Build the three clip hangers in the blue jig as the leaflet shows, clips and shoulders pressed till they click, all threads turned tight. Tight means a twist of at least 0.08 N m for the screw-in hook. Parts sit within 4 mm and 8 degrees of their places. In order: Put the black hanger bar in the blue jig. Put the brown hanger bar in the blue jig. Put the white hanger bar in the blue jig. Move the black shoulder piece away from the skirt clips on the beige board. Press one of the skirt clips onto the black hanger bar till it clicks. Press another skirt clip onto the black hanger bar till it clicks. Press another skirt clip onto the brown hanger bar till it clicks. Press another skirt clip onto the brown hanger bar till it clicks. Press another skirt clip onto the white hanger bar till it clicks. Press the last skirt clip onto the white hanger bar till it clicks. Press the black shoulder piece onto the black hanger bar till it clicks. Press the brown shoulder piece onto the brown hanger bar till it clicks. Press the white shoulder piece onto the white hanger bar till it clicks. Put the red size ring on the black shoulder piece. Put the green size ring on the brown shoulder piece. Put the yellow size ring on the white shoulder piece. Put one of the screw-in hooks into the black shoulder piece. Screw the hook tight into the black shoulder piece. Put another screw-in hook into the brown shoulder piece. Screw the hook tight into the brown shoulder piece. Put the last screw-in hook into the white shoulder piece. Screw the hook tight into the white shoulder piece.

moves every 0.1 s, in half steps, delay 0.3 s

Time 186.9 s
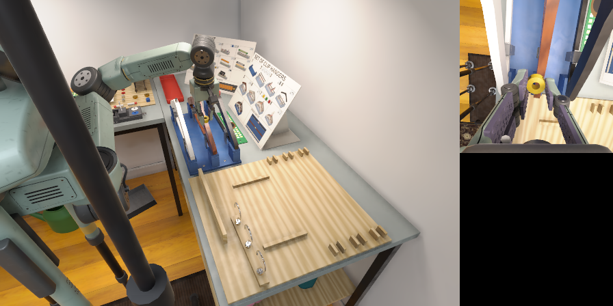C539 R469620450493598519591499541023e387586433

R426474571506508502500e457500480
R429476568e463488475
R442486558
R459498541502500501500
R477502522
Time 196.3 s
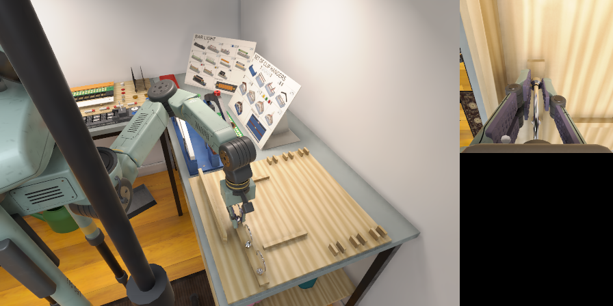C539 R499658367500600499594500533015e442598437

R487454595
R487458595
R487460598
R486460599e437484498
R487462598e441468490
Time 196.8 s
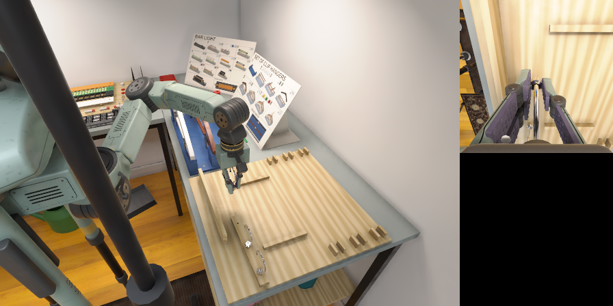C539 R496644391500600499594500533015e422598442

R488462596503500500500e449478492
R487462598
R487464598
R487464598e472480490
R488464599e474464484
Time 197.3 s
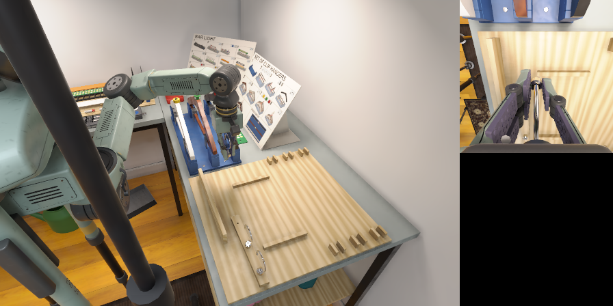C539 R492633418500600499594500533015e407595441

R487462601e486474489
R487464598
R487464598
R487466598
R488466599
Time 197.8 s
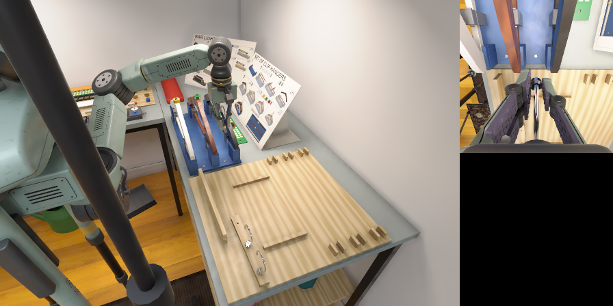C539 R488622448500600499594500533015e403590438

R490466598
R488466599
R487468601
R488474596
R493486577
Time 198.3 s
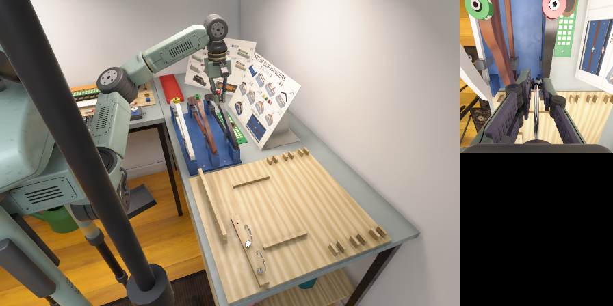C539 R485613473500600499594500533015e409588438

R496496556
R499500530
hold
hold
hold
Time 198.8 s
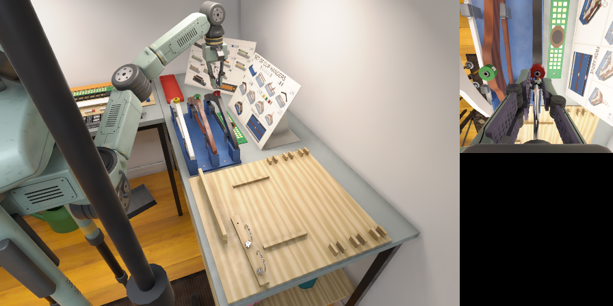C539 R482609491500600499594500533015e420586437

R503506500502500501500
R503514500
R500516500
R500514500
R500510500
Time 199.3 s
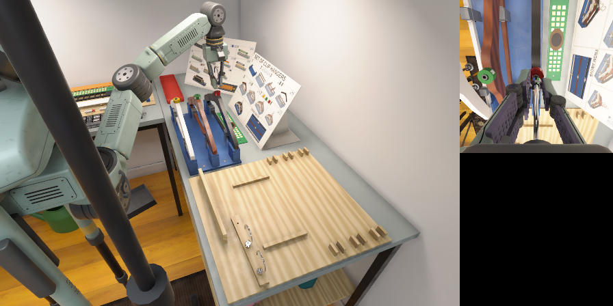C539 R482611491500600501595500533015e420587438

R500508500
hold
hold
R500502500500514500500
R500502500498532499500
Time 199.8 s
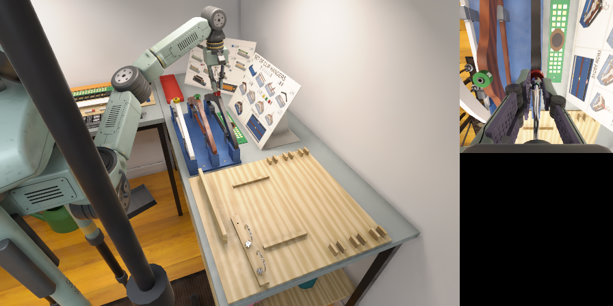C539 R482613491500600501595500533015e418588438

R500502503497556500500
R502502501499576502500
R500502500500586500500
R500502500500586500500
R500502500500588500500
